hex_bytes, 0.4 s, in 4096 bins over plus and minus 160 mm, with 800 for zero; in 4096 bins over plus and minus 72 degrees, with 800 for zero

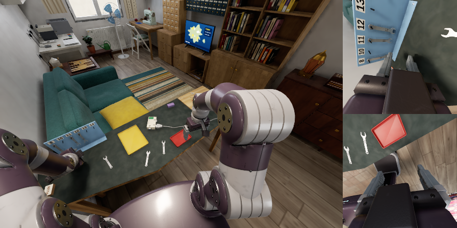R 122 537 364, 0 100 0, 94 0 34, 94. L -500 624 290, -43 72 54, 55 69 -48, 41. Base. Camera 720, 0 73 69, 100 0 0

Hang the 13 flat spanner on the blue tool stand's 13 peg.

800800800800800800000AA7A4772D5FB8B3B9F90C800800800
